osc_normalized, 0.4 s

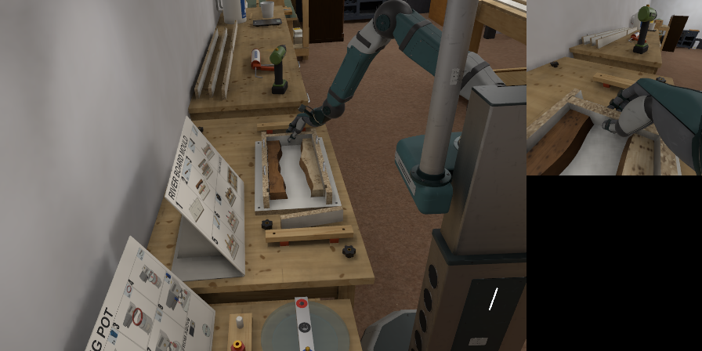R 515 477 10, -5 61 -79, 100 6 -2, 14, tips 14 31 125, 23 60 125, 6 60 124. Base. Camera -858 519 732, 84 4 -54, 1 -100 -7

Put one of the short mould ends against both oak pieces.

[0.000, 0.000, 0.000, 0.000, 0.000, 0.000, 0.36, 0.002, -0.051, -0.005, 0.001, 0.049, 0.007, 0.001, 0.055, 0.002, 0.000, 0.000, 0.000]
